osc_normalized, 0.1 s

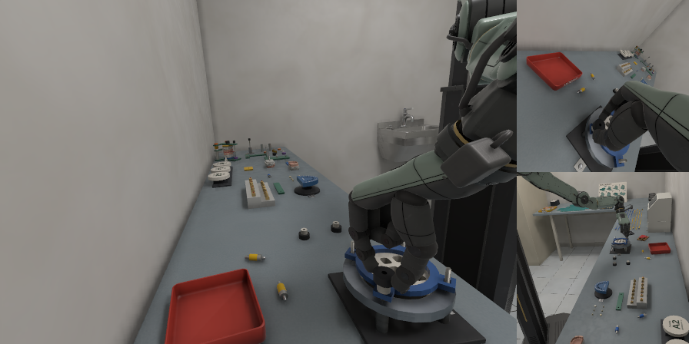R 670 185 104, 0 0 -100, -7 -100 0, 10, tips 20 34 148, 21 75 150, 8 53 85, -13 48 75. Camera 929 355 317, -44 -86 -25, -88 48 -8

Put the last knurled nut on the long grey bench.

[0.000, 0.000, 0.000, 0.000, 0.001, 0.125, 1.00, 0.000, 0.000, 0.000, 0.000, 0.000, 0.000, 0.000, 0.000, -0.007, 0.000, 0.003, -0.011]
